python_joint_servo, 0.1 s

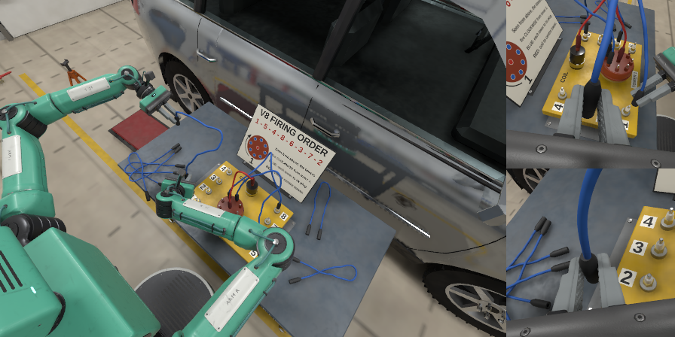R joints 91 5 -99 114 30 -71 -85, 511 190 203, 66 49 -57, 52 -85 -11, 15. L joints 106 68 -99 90 -29 68 -71, 613 323 363, 13 -86 -49, -99 -14 -3, 15. Torso joints 699. Base. Camera 305 -279 1023, 43 30 -85, 64 -76 6
right.servo_j([1.580, 0.088, -1.732, 1.991, 0.526, -1.244, -1.476])
right.gripper.move(0.015)
left.servo_j([1.857, 1.191, -1.724, 1.563, -0.513, 1.181, -1.231])
left.gripper.move(0.015)
torso.move(0.699)
base.move(0.000, 0.000, 0.000)

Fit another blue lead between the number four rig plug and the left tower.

right.servo_j([1.584, 0.125, -1.742, 2.048, 0.518, -1.339, -1.428])
right.gripper.move(0.000)
left.servo_j([1.786, 1.131, -1.755, 1.539, -0.469, 1.108, -1.323])
left.gripper.move(0.000)
